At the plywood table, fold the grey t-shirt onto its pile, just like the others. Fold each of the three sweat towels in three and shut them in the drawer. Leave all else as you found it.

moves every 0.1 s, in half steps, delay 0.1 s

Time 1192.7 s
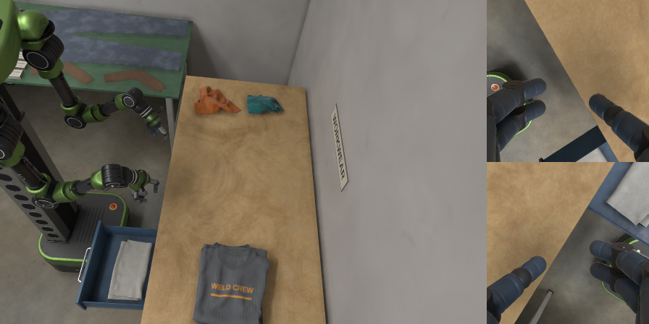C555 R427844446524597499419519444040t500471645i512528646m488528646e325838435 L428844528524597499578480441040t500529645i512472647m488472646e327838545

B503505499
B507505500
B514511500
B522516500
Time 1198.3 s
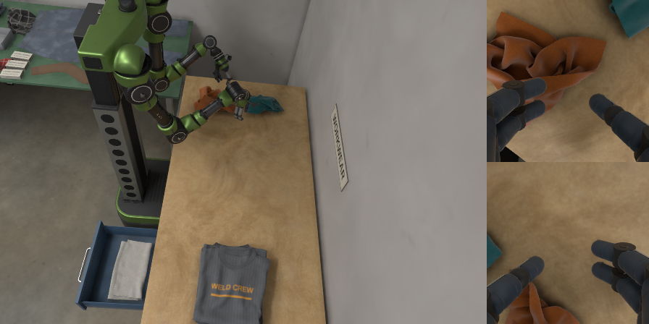C555 R530854582510599499449505414044t500469645i512530646m488530646e445832526 L501852639514599491575484435040t500529645i512472647m488472646e413838617

R495526584499484506500 L450522528496502499500
R493528582501484506500 L448526525496502499500
R491530582501484504500 L446526523496502497500
R489534581501484504500 L444530523496502497500
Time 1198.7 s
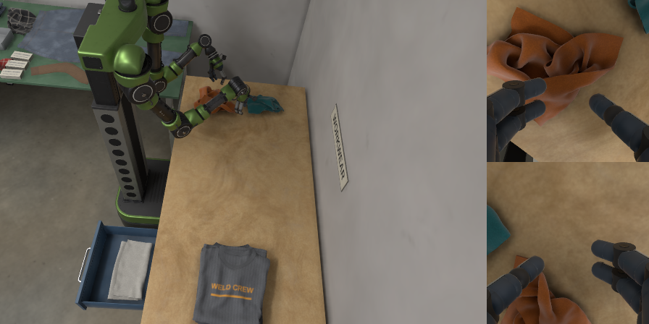C555 R530858596507600499457502410044t500469645i512530646m488530646e450829533 L493856644514598488574482435040t500529645i512472647m488472646e410838613

R487536581499484504500 L443532521496502497500
R485538581499484506500 L443534519496502497500
R485540579501486506500 L441536516496502497500
R486540577501486504500 L442536514496502497500
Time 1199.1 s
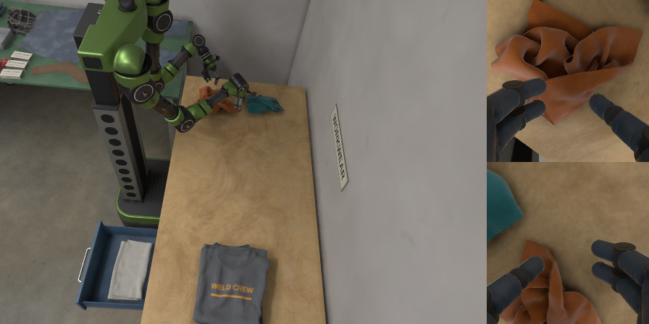C555 R528865610504600499465501406044t500469645i512530646m488530646e453825539 L484862647516598486573479435040t500529645i512472647m488472646e406837607

R484540571501488504500 L444536513497502496500
R486534563501488504500 L448532509
R487528551501490504500 L457528506496502497500
R489520537 L467520502
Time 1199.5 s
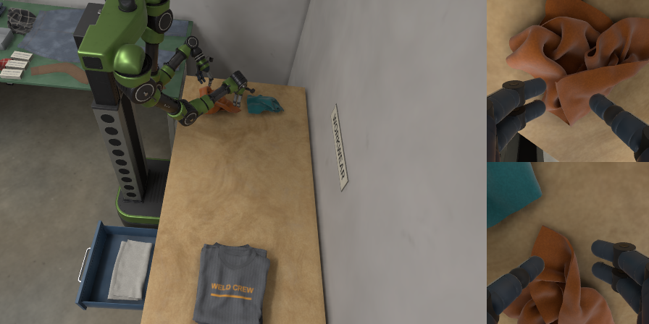C555 R526871621501600499472500404044t500469645i512530646m488530646e456821546 L476867650518597484571475434040t500529645i512472647m488472646e405835601

R493514523 L478512501498500498500
R494506513
R497502506500498500500
L496500497
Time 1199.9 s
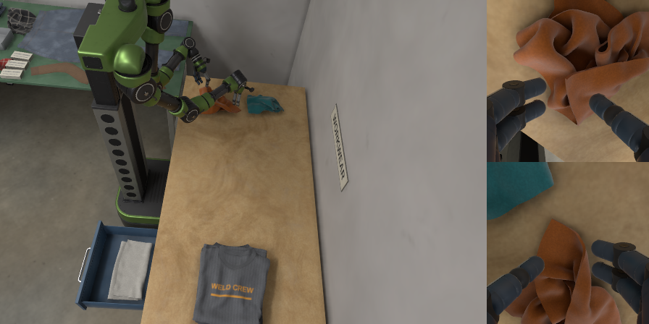C555 R525874625500600500474500403044t500469645i512530646m488530646e457819549 L472870650519597482571474435040t500529645i512472647m488472646e406835598

R498498498
hold
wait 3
R497498496 L497498496
hold
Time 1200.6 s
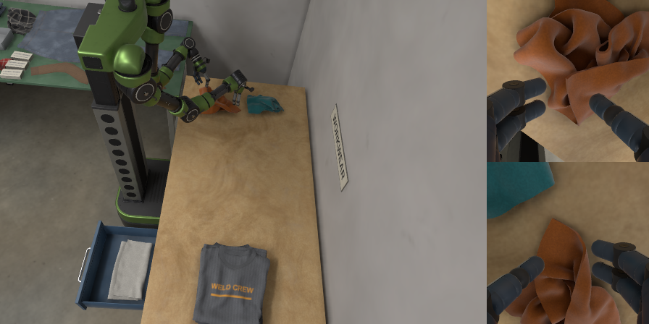C555 R525874625500600500475500403044t500469645i512530646m488530646e457818549 L472870650519597482571474435040t500529645i512472647m488472646e406835598

hold
hold
hold
R498502500502494498500 L499502496
R500508502504486497500t500507499i500494499m500494499 L499508494498498498500
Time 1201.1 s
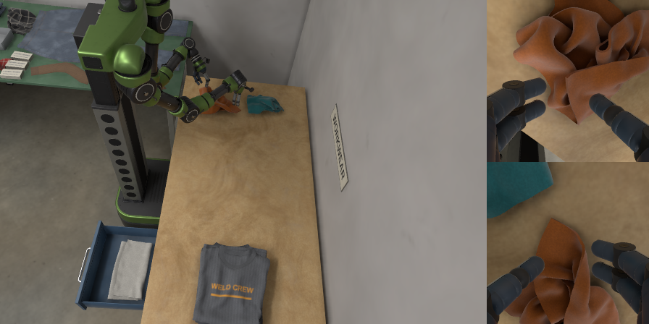C555 R524874625500600500475500403044t500469645i512530646m488530646e457819549 L472870650519597482571474435040t500529645i512472647m488472646e405835598

R500518502506474497500t500503500i500497500m500497500 L500516488497496496500
R499526504509466495500t500506499i500495499m500495499 L500520484495492493500
R501532504509460495500t500515496i500488498m500488498 L500524482495492493500
R501534504509458493500t500502500i500498500m500498500 L498526482495492493500
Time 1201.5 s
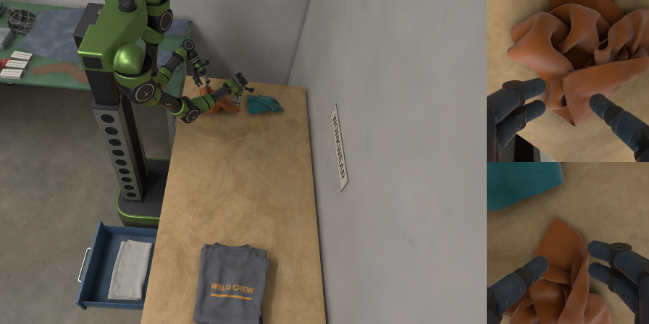C555 R525877626502600503489503401034t500474644i512526646m488525646e458819548 L472872648522596481572471437040t500529645i512472647m488472646e405834596

R501534504509456493500t500496502i500502501m500503501 L498528482495492493500
R499534504509456493500 L500528482495492491500
R499534504507456491500 L500528482495490491500
R501534504507456491500 L501528480495490491500
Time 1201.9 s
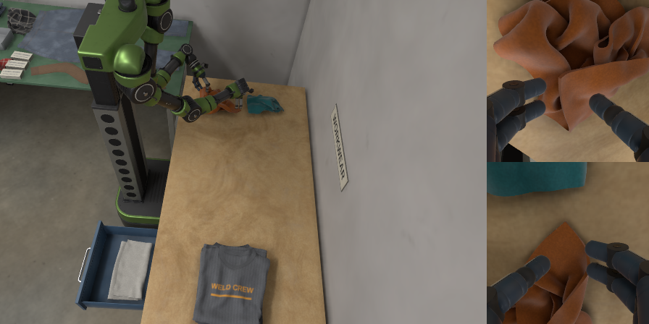C555 R525883627504600508513508401034t500474645i512525646m488525646e460817549 L473877645526594479574466441040t500529645i512472647m488472646e403833592

R501534504507456491500 L501526480495492493500
R501532504507458491500 L501526480495492493500
R499526504507464491500 L500522484495494493500
R498520502505472493500 L500518488
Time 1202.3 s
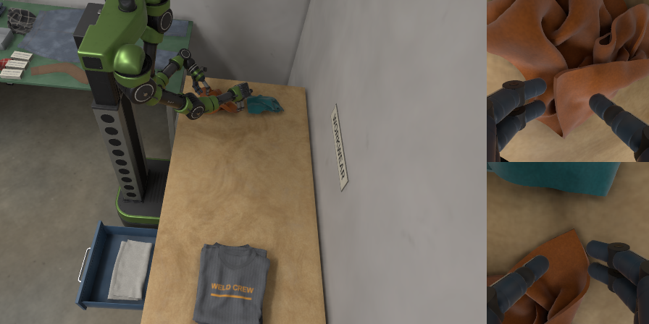C555 R526888628507599513537510408035t500473646i512525646m488526646e464814550 L473882642531592478575462446040t500529645i512472647m488472646e402831589

R498512500 L499510492497496496500
L497504496498498498500
L496500497
R498498500500498500500
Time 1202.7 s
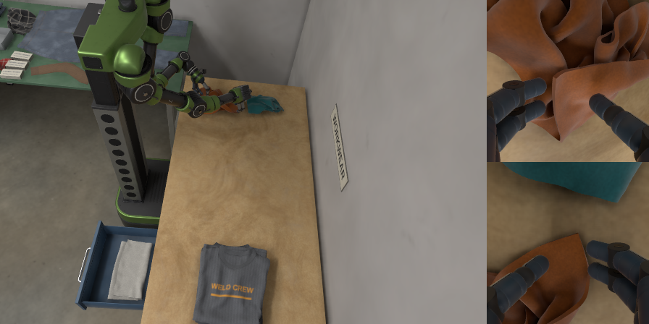C555 R526891628508598516546510412035t500473646i512525646m488526646e466811551 L474883641534591477575459448040t500529645i512472647m488472646e401831587

hold
hold
R498498498
R498500498 L498500498
R499504496 L500502498
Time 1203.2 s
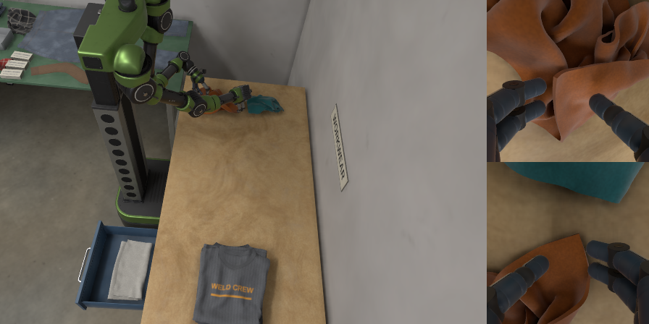C555 R526891629508598516547510412035t500473646i512525646m488526646e466811552 L473884641534591477575459448040t500529645i512472647m488472646e402831587

R501508496 L501506496
R501512496 L501508496
R500514498 L501510496
R498516498 L500512498
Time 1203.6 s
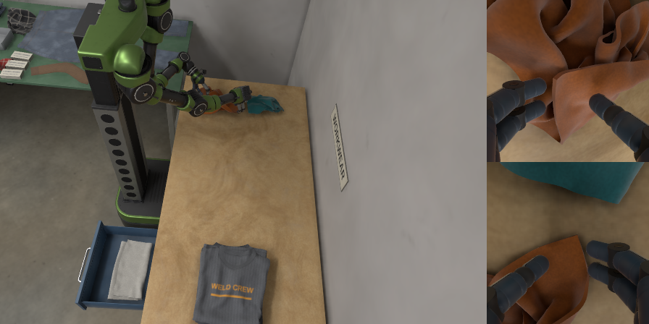C555 R526892628508598516546510412035t500473646i512525646m488526646e467810552 L474885641534591477575459448040t500529645i512472647m488472646e401831587

R498514498 L500510498
R499512496 L500510498
R499508496
hold
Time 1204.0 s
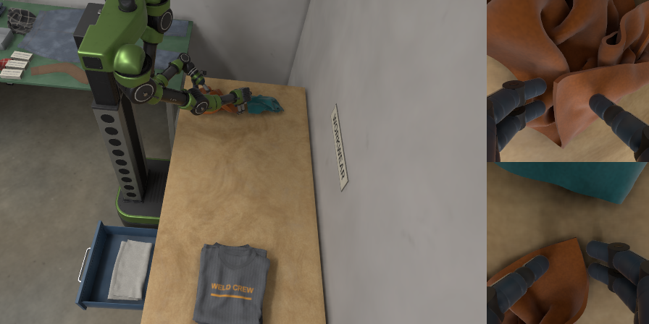C555 R526895628508598516546510412035t500473646i512525646m488526646e468808553 L474887641534591477575459448040t500529645i512472647m488472646e401831588

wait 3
Rm500500501
R496500499498500498500t500506500i500496501m500496501 L499500496t500495500i500505500m500504500
R496502501494500497500 L503500494
R496502503491502495500t500506500i500495500m500495500 L505500493t500495500i500505500m500504500
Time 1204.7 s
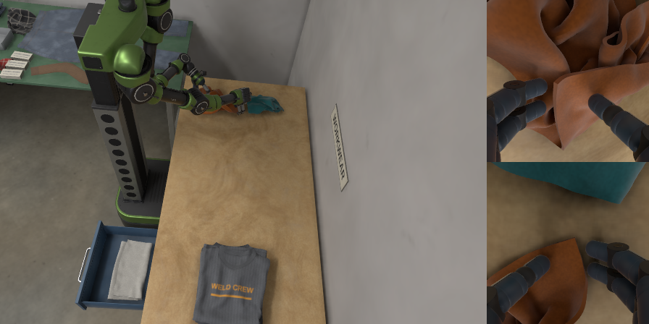C555 R526895628508599515547509412031t500476646i512524647m488525647e469808553 L474887641534591477575459448036t500527645i512474647m488473646e401831588

R496504503489502494500t500506500i500494500m500495500 L507500493t500495500i500505500m500504500
R496504503491502495500t500506500i500494500m500495500 L507500493t500495500i500505500m500504500
Rt500506500i500494500m500495500 Lt500495500i500505500m500504500
R496502501t500506500i500494500m500495500 Lt500495500i500505500m500504500
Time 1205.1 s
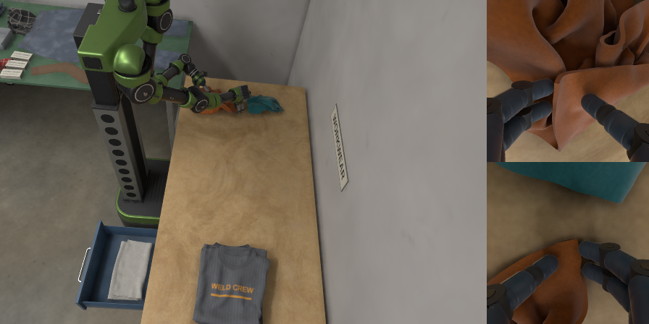C555 R526896629511599509546503411019t500483646i512518647m488520647e468807555 L476887640534591477575459448025t500521645i512480647m488478646e400831588

Rt500506500i500494500m500495500 Lt500495500i500505500m500504500
R496500501t500506500i500494500m500495500 Lt500495500i500505500m500504500
Rt500506499i500494499m500495500 Lt500495500i500505500m500504500
R496500501t500506499i500494499m500495500 L498496498t500495500i500505500m500504500
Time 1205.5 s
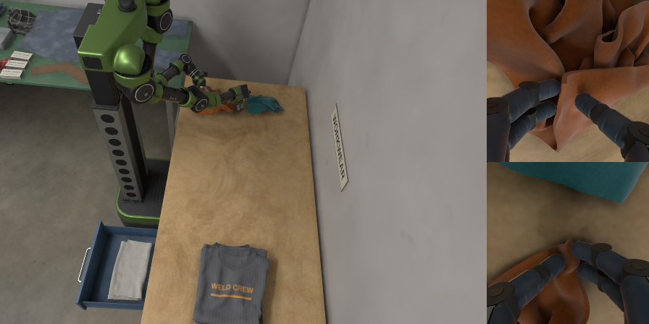C555 R526896629511599509546503411007t500490646i512511647m488516647e468807556 L476887639534591477575459448014t500515645i512485647m488482646e400831588

R496500501t500506500i500494500m500495500 Lt500495500i500505500m500504500
Rt500501500i500494500m500494500 Lt500495500i500505500m500504500
Ri500493499m500495500 Lt500495500i500505500m500504500
Ri500497498m500494499 Lt500495500i500505500m500505500
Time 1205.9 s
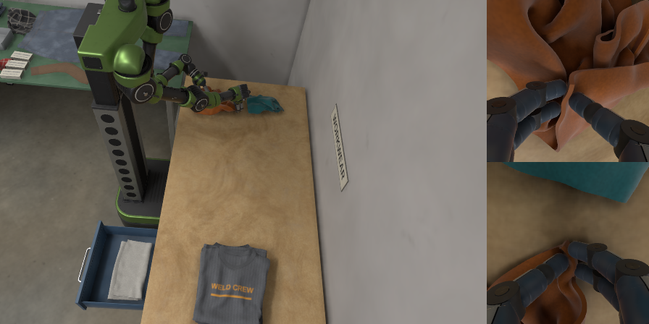C555 R526896629511599509546503411002t500491647i512508648m488512647e468807556 L476887639534591477575459448003t500509645i512491647m488487646e400831588

Rm500493499 Lt500495500i500506500m500505500
Ri500499499 Lt500494500i500506499m500505500
Rm500494499 Li500508499m500505500
Rm500493499 Lt500498499i500504499m500506500
Li500504498m500507499
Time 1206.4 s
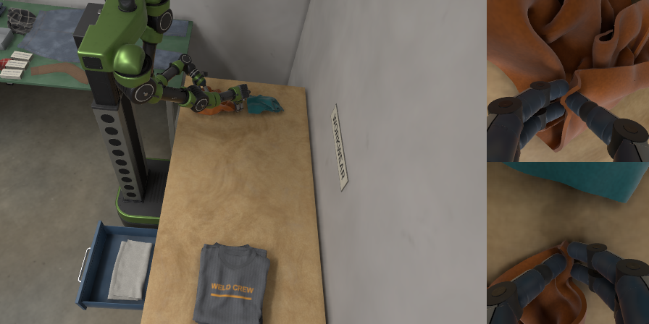C555 R526896629511599509546503411001t500490646i512508647m488508647e468807556 L476887639534591477575459448000t500507647i512492649m488491647e400831588

Rm500493499 Lm500508499
Rt500512495i500490496m500491496 Lt500490496i500508496m500506497
Rt500523488i500482491m500483491 Lt500480490i500516493m500513493
Rt500530481i500476487m500477486 Lt500471482i500523488m500520488
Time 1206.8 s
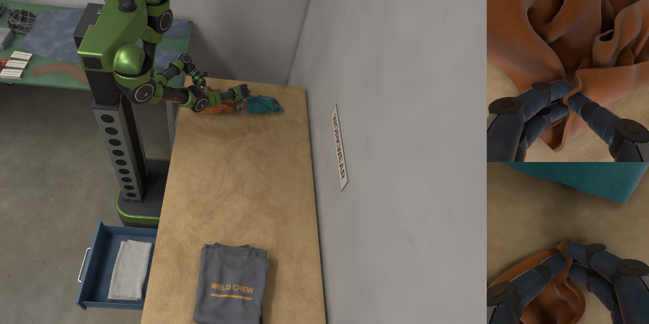C555 R526895629511599509546503411000t500490646i512507647m488506648e468806556 L476887639534591477575459448000t500507647i512494648m488494648e400831588

Rm500477487 Lt500469480i500526486m500523487
Ri500478488
Rt500528483 Lm500521488
hold
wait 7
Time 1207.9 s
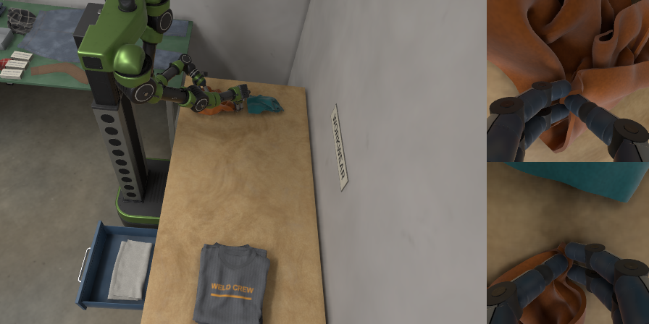C555 R526896630511599509546503411000t500491645i512506647m488505646e468807556 L476887639534591477575459448000t500505646i512494647m488495646e400831588

hold
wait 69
R498496498e502492502 L498494500
R498482498e502480502 L498480500e500482502
R498464498e502464500 L500462500e500466502
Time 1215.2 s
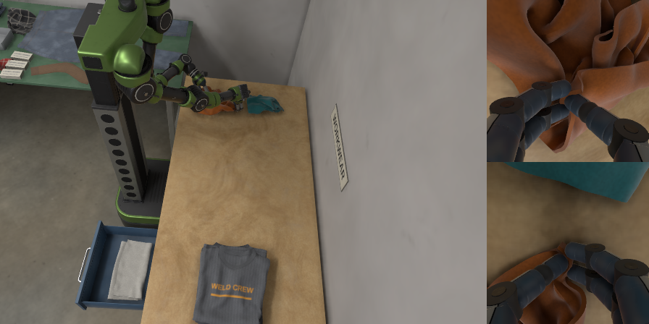C555 R526896629511599509546503411000t500491645i512506647m488505646e468806556 L476886639534591477575459448000t500505646i512494647m488495646e400831588

R498444498t500525486i500481490m500481490e496456497 L498444498e498452502
R496432497t500519490i500485493m500485493e495454495 L498434498e498446500
R496430497t500514493i500489495m500489495e495452495 L496432497e498444500
R496436497e498446500 L498438498e500444502
